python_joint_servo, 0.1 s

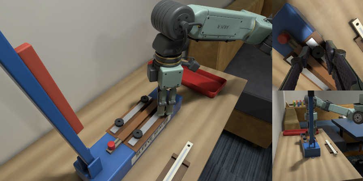R joints 44 100 -71 115 -73 103 -164, 631 106 92, 0 0 -100, -85 52 0, 33. Torso joints 540. Base. Camera 394 417 461, 58 -51 -63, -67 -74 -2
arm.servo_j([0.766, 1.738, -1.243, 2.000, -1.276, 1.790, -2.871])
arm.gripper.move(0.033)
torso.move(0.540)
base.move(0.000, 0.000, 0.000)

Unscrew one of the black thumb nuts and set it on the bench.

arm.servo_j([0.780, 1.781, -1.269, 2.001, -1.250, 1.747, -2.483])
